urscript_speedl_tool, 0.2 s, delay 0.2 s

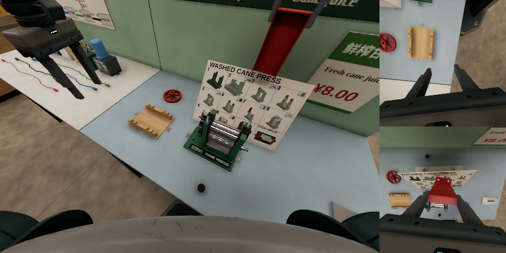R 262 90 420, 1 100 0, 78 -1 -62, 80. L -331 249 349, 0 100 0, -26 0 -97, 69. Base. Head 0 52. Camera 1379, 0 80 61, 100 0 0

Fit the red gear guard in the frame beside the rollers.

speedl(in_tool([-0.130, -0.139, 0.004, 0.00, 0.00, -0.75]), a=5) # right
rq_move(116) # right
speedl(in_tool([-0.002, 0.001, 0.000, 0.00, 0.00, 0.00]), a=5) # left
rq_move(117) # left
set_base([0.000, 0.000, 0.00])
set_head([0.00, 0.00])
